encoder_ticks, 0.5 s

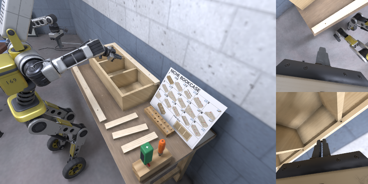R joints 104 14 -123 85 45 -63 -48, 639 -86 191, 81 -16 -56, 41 84 36, 6. L joints 99 75 -80 125 103 -104 -4, 331 300 253, -1 0 -100, -82 -57 0, 0. Torso joints 359. Base. Camera -33 -996 810, 52 54 -66, 72 -69 1
3237,2203,649,3020,2560,1335,1498,6,3173,2905,1133,3470,3216,866,2004,0,359,0,0,2048

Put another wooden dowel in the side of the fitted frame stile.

3134,1970,641,2720,2572,1349,1200,0,3172,2906,1133,3471,3215,868,2003,0,359,0,0,2048
